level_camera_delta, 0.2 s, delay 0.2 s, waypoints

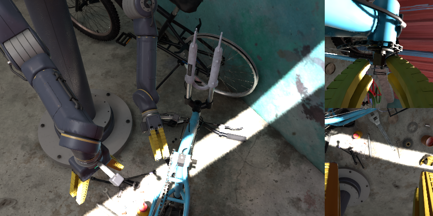R -182 859 400, 0 100 0, -70 0 -71, 110. L 1 1057 586, 27 37 -89, 13 -93 -35, 24. Camera 1597, 0 79 61, 100 0 0

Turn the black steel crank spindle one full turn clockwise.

R500500500 L500500499499500500476
